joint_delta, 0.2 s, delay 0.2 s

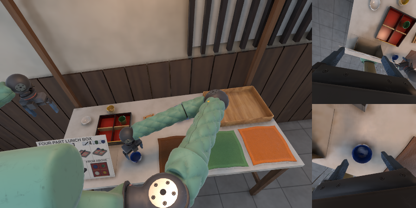R joints 78 42 -110 130 -117 76 -119, 496 -94 888, 0 0 -100, 54 -84 1, 98. L joints 94 64 -83 120 96 -98 57, 655 322 1230, 0 0 -100, 0 -100 0, 110. Torso joints 796. Base. Camera -28 -251 1878, 67 -3 -74, -16 -98 -10

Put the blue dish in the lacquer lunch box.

R484493491493481494505500 B500500500
